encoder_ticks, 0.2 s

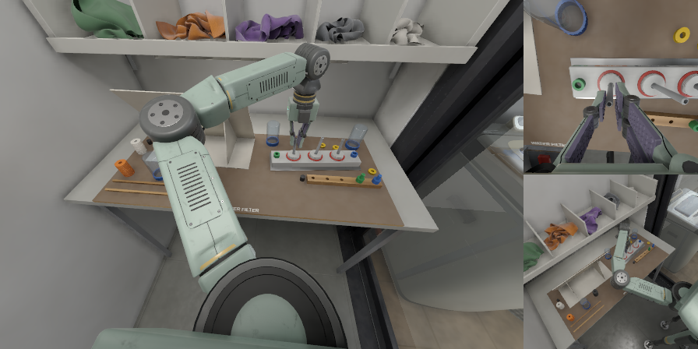R joints -41 107 82 93 72 97 -60, 743 -75 916, 0 0 -100, 9 -100 0, 13. Torso joints 578. Base. Head 5 49. Camera 234 6 1304, 66 5 -75, 8 -100 0
1587,3268,2979,3104,2871,3151,1368,13,578,0,0,2048,2101,2604

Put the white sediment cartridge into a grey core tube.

1587,3272,2976,3101,2868,3155,1369,38,578,0,0,2048,2101,2604
